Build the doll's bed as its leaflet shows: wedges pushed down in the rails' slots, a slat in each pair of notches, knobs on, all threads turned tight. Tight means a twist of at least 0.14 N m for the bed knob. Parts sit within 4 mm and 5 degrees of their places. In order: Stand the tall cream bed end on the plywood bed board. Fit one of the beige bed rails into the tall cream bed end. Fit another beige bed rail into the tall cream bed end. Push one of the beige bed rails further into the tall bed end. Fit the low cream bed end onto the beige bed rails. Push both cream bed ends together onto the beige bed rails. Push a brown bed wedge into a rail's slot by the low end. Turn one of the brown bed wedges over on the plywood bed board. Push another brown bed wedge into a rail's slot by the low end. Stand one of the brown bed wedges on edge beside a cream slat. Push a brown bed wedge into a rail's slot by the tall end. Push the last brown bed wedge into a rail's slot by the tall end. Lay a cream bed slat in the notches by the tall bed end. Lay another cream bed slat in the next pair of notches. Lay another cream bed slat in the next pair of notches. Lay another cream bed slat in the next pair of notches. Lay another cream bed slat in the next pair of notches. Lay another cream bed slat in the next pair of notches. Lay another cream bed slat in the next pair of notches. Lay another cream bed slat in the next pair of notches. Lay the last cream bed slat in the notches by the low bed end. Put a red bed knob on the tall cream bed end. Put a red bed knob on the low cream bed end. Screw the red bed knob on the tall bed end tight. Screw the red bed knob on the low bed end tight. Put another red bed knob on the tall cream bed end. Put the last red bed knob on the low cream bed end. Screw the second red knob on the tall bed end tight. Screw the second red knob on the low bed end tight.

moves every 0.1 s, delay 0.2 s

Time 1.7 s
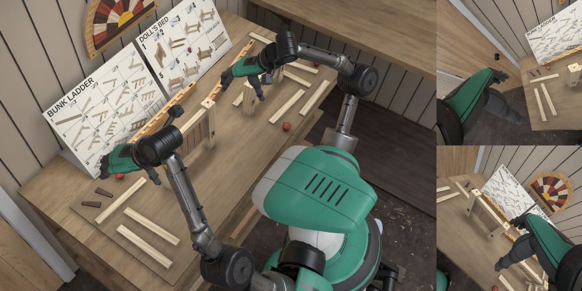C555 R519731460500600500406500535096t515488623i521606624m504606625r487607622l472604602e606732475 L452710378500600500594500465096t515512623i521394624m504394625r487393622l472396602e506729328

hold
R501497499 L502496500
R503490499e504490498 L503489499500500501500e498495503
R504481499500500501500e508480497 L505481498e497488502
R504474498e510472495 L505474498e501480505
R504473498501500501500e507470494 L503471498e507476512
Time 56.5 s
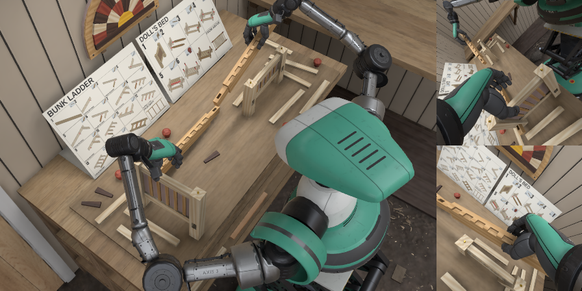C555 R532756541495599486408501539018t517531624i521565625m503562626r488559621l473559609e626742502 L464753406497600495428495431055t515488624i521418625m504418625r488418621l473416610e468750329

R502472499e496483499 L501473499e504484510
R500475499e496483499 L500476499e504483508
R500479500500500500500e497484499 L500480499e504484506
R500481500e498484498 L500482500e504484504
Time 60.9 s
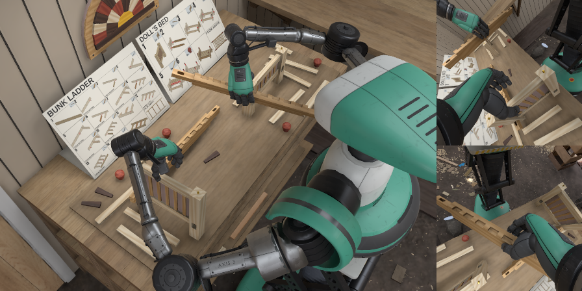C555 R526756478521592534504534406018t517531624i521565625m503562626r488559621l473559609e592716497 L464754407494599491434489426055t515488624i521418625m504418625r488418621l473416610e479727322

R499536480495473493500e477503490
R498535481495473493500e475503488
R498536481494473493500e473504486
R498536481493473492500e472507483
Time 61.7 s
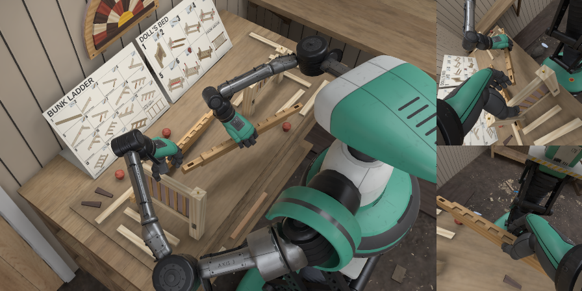C555 R524788461514593533577511437018t517531624i521565625m503562626r488559621l473559609e570720486 L464754407494599491434489426055t515488624i521418625m504418625r488418621l473416610e479727322

R495527484496486495500e482516477
R495523486497492497500e485515480
R494517489499496499500
R497508494
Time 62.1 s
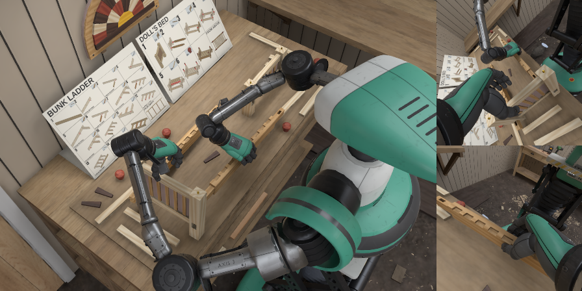C555 R522802454515594530592498461018t517531624i521565625m503562626r488559621l473559609e561726475 L464754407494599491434489426055t515488624i521418625m504418625r488418621l473416610e479727322

R500502497
hold
hold
hold
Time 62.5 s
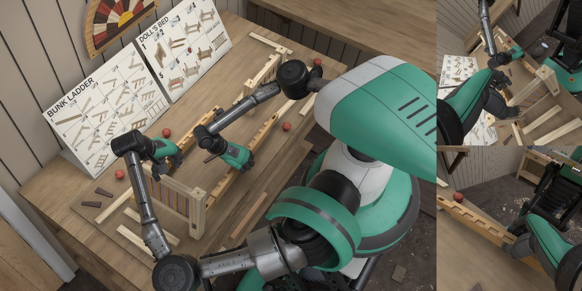C555 R521807451515594530593497465018t517531624i521565625m503562626r488559621l473559609e558729471 L464754407494599491434489426055t515488624i521418625m504418625r488418621l473416610e479727322

R499499498499500500500
R499500495498500500500
R499500495498500500500
R499499496
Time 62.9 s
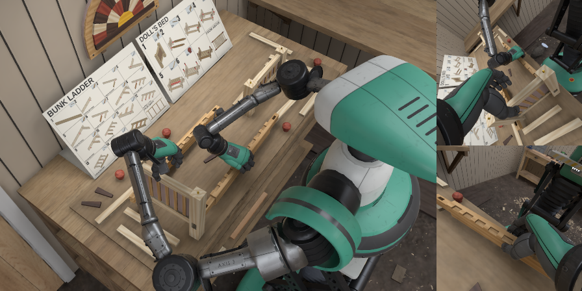C555 R521807450515595529593496464018t517531624i521565625m503562626r488559621l473559609e558729471 L464754407494599491434489426055t515488624i521418625m504418625r488418621l473416610e479727322

R500499498499500500500
hold
hold
hold
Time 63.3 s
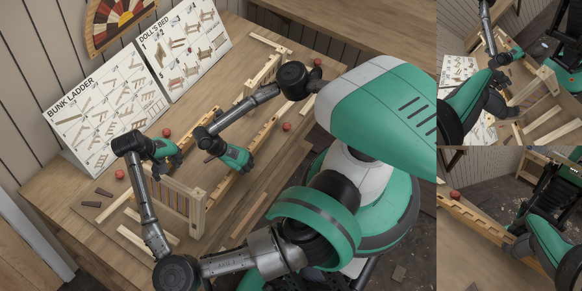C555 R521807449515595527593496465018t517531624i521565625m503562626r488559621l473559609e558730470 L464754407494599491434489426055t515488624i521418625m504418625r488418621l473416610e479727322

hold
R500499500499500500500
hold
R501498500499500500500
R501498500499499501500
hold
R500499500499500500500
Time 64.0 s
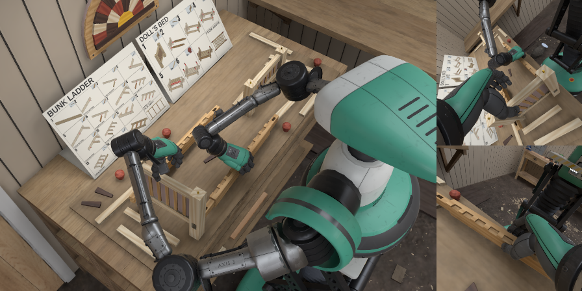C555 R521807449515595526593495465018t517531624i521565625m503562626r488559621l473559609e558730471 L464754407494599491434489426055t515488624i521418625m504418625r488418621l473416610e479727322

hold
hold
hold
hold
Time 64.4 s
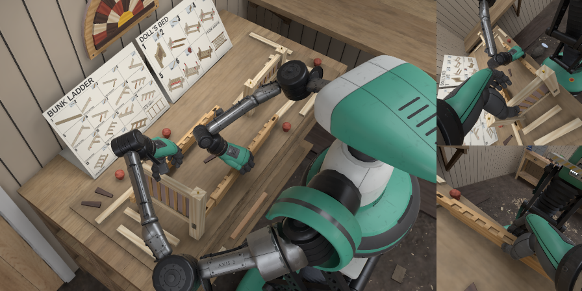C555 R521807449515596525594495465018t517531624i521565625m503562626r488559621l473559609e558730471 L464754407494599491434489426055t515488624i521418625m504418625r488418621l473416610e479727322

R500499500499500501500
hold
hold
hold
hold
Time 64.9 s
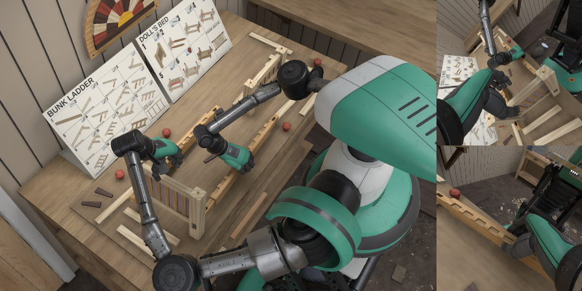C555 R521807449514596525594495465018t517531624i521565625m503562626r488559621l473559609e559730471 L464754407494599491434489426055t515488624i521418625m504418625r488418621l473416610e479727322

hold
hold
hold
R501499500
R501499500499499500500
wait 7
R500499500499500501500
hold
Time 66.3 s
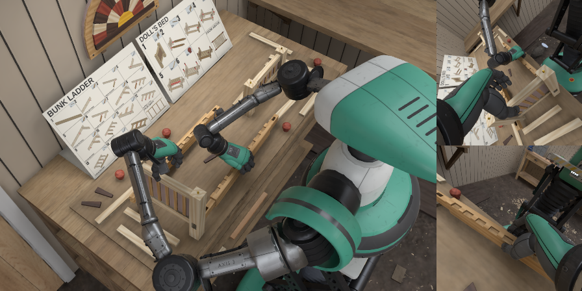C555 R521807449514596524594495466018t517531624i521565625m503562626r488559621l473559609e559730472 L464754407494599491434489426055t515488624i521418625m504418625r488418621l473416610e479727322

R500498500499499501500
R500498500499499501500
R500499500499500501500
hold
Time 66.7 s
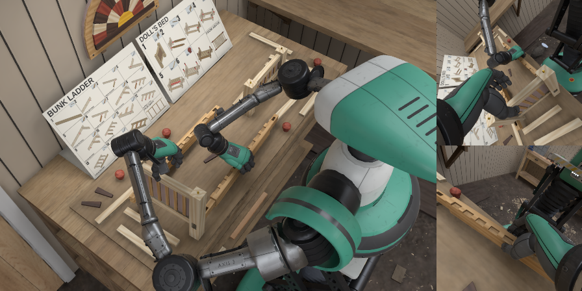C555 R521807449513596523594496467018t517531624i521565625m503562626r488559621l473559609e559730472 L464754407494599491434489426055t515488624i521418625m504418625r488418621l473416610e479727322

R501499499
hold
hold
hold
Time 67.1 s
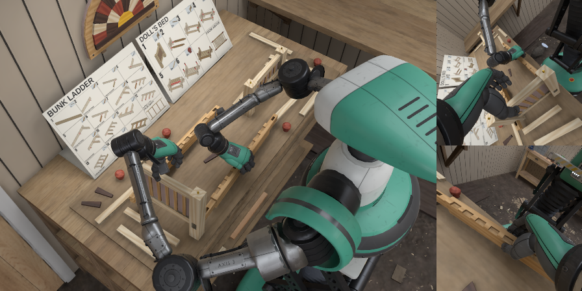C555 R521807449512597522594496466018t517531624i521565625m503562626r488559621l473559609e559730473 L464754407494599491434489426055t515488624i521418625m504418625r488418621l473416610e479727322

R500499500499500500500
R500499500498501500500
hold
R500499500498501500500
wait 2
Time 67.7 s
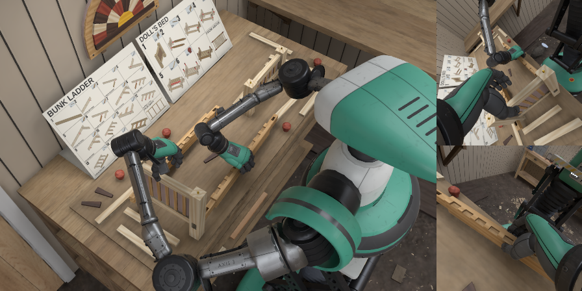C555 R521807449513597521594495466018t517531624i521565625m503562626r488559621l473559609e560730473 L464754407494599491434489426055t515488624i521418625m504418625r488418621l473416610e479727322

hold
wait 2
R501499500500500501500
R501499500499500501500
hold
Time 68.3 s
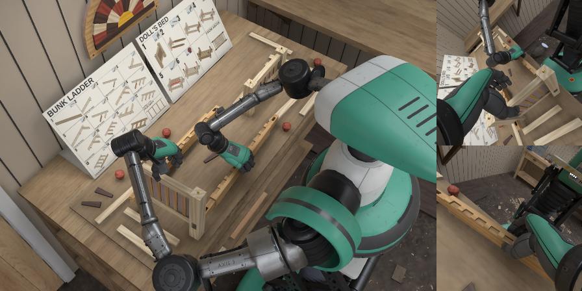C555 R521807449513597520594495465018t517531624i521565625m503562626r488559621l473559609e560730473 L464754407494599491434489426055t515488624i521418625m504418625r488418621l473416610e479727322

R500499500499500501500
R500499500499500501500
hold
hold
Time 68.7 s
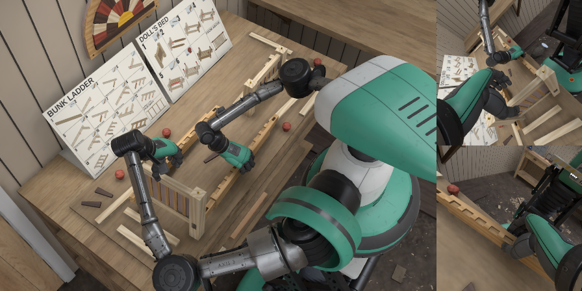C555 R521807449512598519594495465018t517531624i521565625m503562626r488559621l473559609e560730474 L464754407494599491434489426055t515488624i521418625m504418625r488418621l473416610e479727322

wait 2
R502498502499500500500
R503498504498500499500
hold
R501499501499500500500
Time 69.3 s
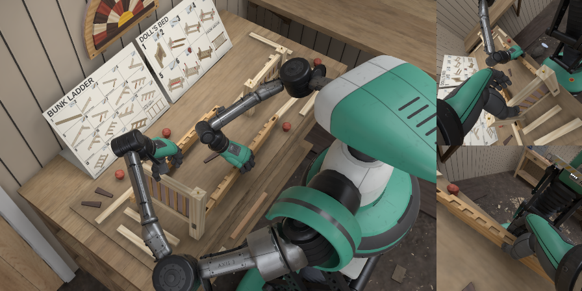C555 R521807449512598518594495465018t517531624i521565625m503562626r488559621l473559609e561730474 L464754407494599491434489426055t515488624i521418625m504418625r488418621l473416610e479727322

hold
hold
hold
L501506500t500497500i500501500r500502500l500502500
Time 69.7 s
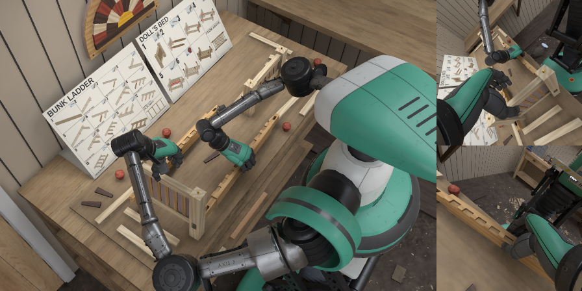C555 R522807450512598517594494465018t517531624i521565625m503562626r488559621l473559609e561730475 L464754407494599491434489426055t515488624i521418625m504418625r488418621l473416610e479727322

L501513500t500491500i500504500m500502500
L501515500t500497500i500501500m500501500
L500512500t500491500i500505500m500503500
L501507500t500503500i499500500m500501500
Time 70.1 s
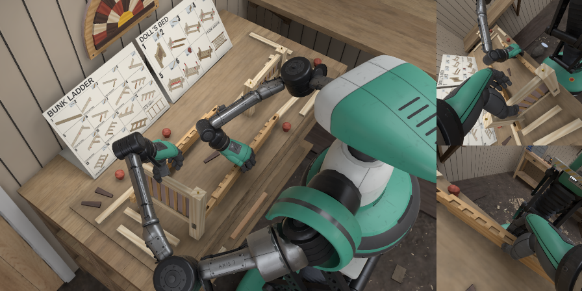C555 R522807450512598517594494465018t517531624i521565625m503562626r488559621l473559609e561730475 L464757407494599491434489426049t515484624i521420625m504419625r488419621l473418610e480728322

hold
Li500498500
hold
hold
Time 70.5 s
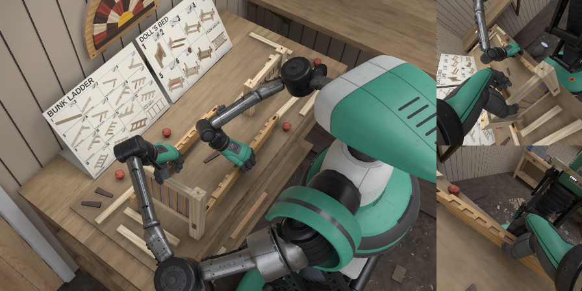C555 R522807450512598517594494465018t517531624i521565625m503562626r488559621l473559609e561730475 L465760407494599491434489426048t515484624i521421625m504421625r488419621l473418610e480729321

L500507500t500497500i500503500m500503500r500502500l500501500
L500515500t500495500i500505500m500505500r500505500l500503500
L500518499i500505500l500503500
L500517499t500496500i500505500m500505500r500505500l500503500
L500513500t500496500i500505500m500505500r500504500l500503500
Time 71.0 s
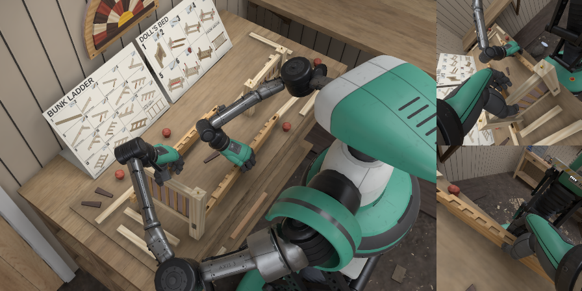C555 R522807450512598517594494465018t517531624i521565625m503562626r488559621l473559609e561730475 L465763407494599491434489426045t515483624i521423625m504423625r488421621l473419610e481730321

L500508500i500505500m500505500r500504500l500503500
Lt500497500i500505500m500505500r500504500l500503500
Lt500497500i500505500m500505500r500504500l500504500
Lt500496500i500505500m500505500r500504500
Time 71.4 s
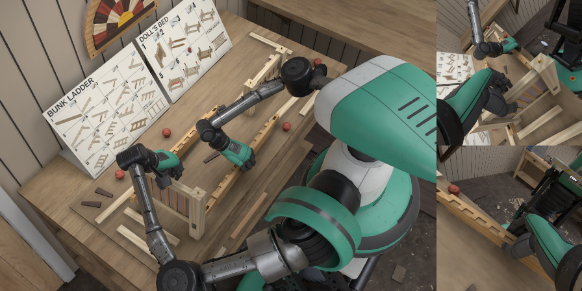C555 R522807450512598517594494465018t517531624i521565625m503562626r488559621l473559609e561730475 L464769407494599491434489426034t515479624i521429625m504429625r488427621l473423610e481732320

Li500505500m500505500r500504500l500504500
Lt500496500i500505500m500505500r500504500l500504500
Lt500496500i500505500m500505500r500504500l500504500
Lt500496500i500505500m500505500r500504500l500505500
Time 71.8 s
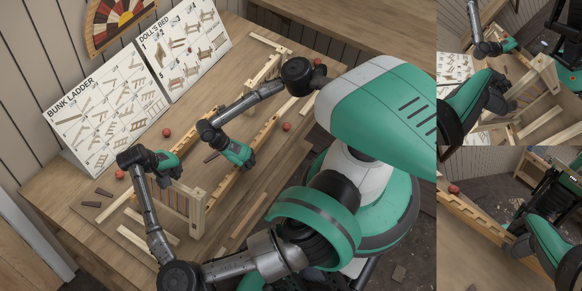C555 R522807450512598517594494465018t517531624i521565625m503562626r488559621l473559609e561730475 L464769407494599491434489426025t515475624i521435625m504435625r488432621l472427610e481732320

Lt500496500i500501500m500505500r500504500l500505500
Lt500496500m500505500r500504500l500506500
Lt500496500m500500499r500504500l500506500
L500500499t500495498i500506498m500503498r500506500l500508500
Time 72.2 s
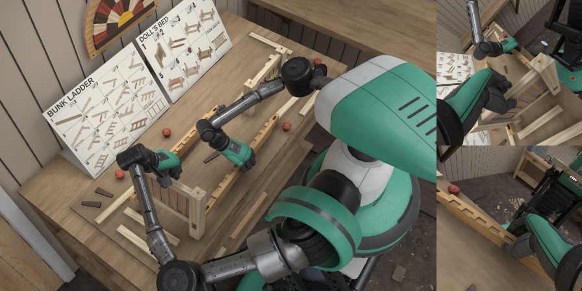C555 R522807450512598517594494465018t517531624i521565625m503562626r488559621l473559609e561730475 L464769407494599492434489426016t515471624i521438626m504440626r488437621l472433610e481732320

Lt502482494i499514496m501507497r500507500l500508500
Lt503471487i499520492m501512495
Lt504467485i499521492m501512495r500504498
Lt504466484r501505498l500502500
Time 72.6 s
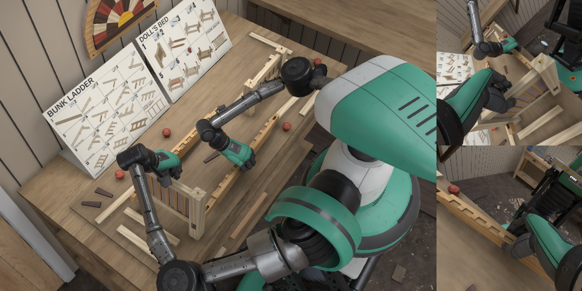C555 R522807450512598517594494465018t517531624i521565625m503562626r488559621l473559609e561730475 L464769407494599491434489426014t515468624i521439626m504441625r488443621l472441610e481732320

Lt503470487i499518493m500510496
R501499497499501501500 Lt501477491i498515494m500508496r500503499
R501499495499502501500 Lr500503499
R501499495498502501500
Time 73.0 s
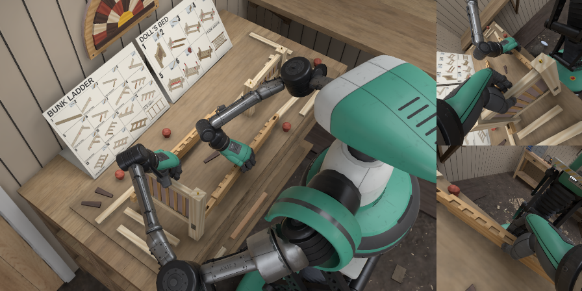C555 R522807450512598517594494465018t517531624i521565625m503562626r488559621l473559609e561730475 L464769407494599492434489426012t516468624i522440626m504442625r488444622l472445610e481732320

R501500496 Lt502473489i499517494m500509496r501504499
R501500498499501501500 Lt502476491i499515495m500508497r501503499
R500499499
Lt502473489i499517493m501509496r500504498
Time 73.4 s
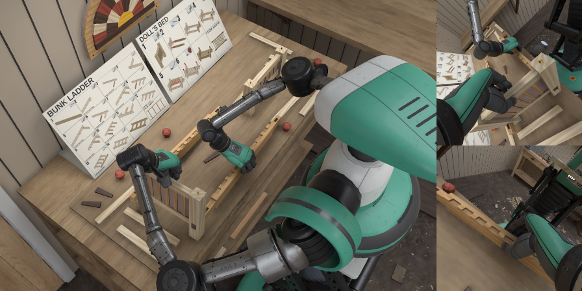C555 R522807448512598515593494463018t517531624i521565625m503562626r488559621l473559609e562731475 L464769407494599491434489426012t516468624i521440626m504442625r488444622l472445610e481732320

Lt502470486i499519492m501510495
Lt503467484i499521491m501511495r500505498
Lt502469487i500519493m501510496r501504498
Lt503468486i501519492
Lt503467485i501520492m501511495r501505498
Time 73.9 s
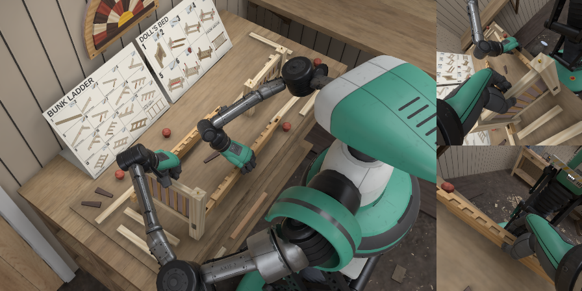C555 R522807448511598514593495463018t517531624i521565625m503562626r488559621l473559609e562731475 L464769407494599491434489426012t516468624i519440626m504442625r487444621l472445610e481732320

Lt501473489i499516494m500508496r500503499
R499499501500499500500 Lt500476491i498514495r500502499
R498499502500498500500
Lr500503499
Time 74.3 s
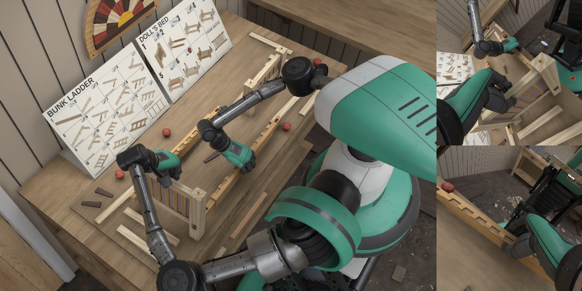C555 R522807448511598514593495463018t517531624i521565625m503562626r488559621l473559609e562731475 L464769407494599491434489426012t517468624i522440626m505442626r488445621l472445610e481732320

Lt500473489i500517493
Lt500476491i500515495
hold
Lt499476491m500507497
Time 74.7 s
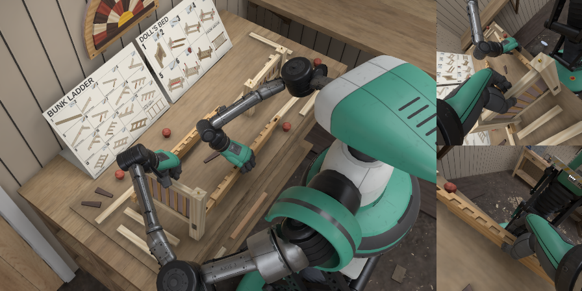C555 R522807449511598515593495464018t517531624i521565625m503562626r488559621l473559609e562730475 L465769407494599491434489426012t517468624i521440626m504442625r487445621l472445610e481732320

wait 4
R500499501
hold
hold
hold
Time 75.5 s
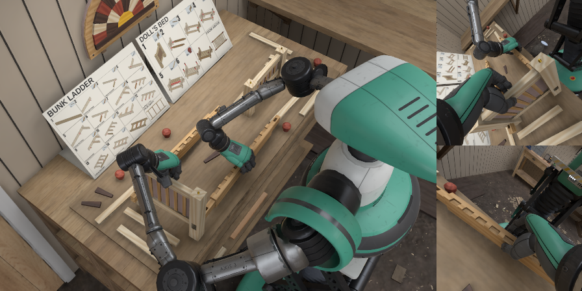C555 R522807449511598515593495465018t517531624i521565625m503562626r488559621l473559609e562730475 L464769407494599491434489426012t516468624i521440626m504442626r487444621l472445610e481732320

R499501500498500501500
R498502499497499502500
hold
R499500499498499501500
Lt498476491i499515494r501504498
